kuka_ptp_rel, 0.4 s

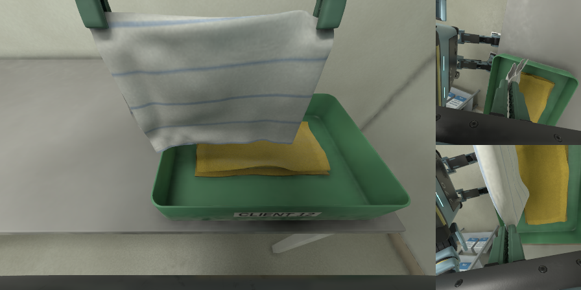R joints 167 21 -99 77 -40 115 -28, 446 -118 321, -27 -5 -96, 96 1 -27, 4. L joints 164 24 -94 79 139 -115 -25, 444 127 323, -27 -1 -96, 96 0 -27, 5. Torso joints 278. Base. Head 0 52. Camera 228 -1 372, 62 0 -78, 0 -100 0

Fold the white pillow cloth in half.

R: GRIP(2.5)
L: GRIP(4.4)
SET_base({forward 0.8, left 61.9, turn_left 0.09})
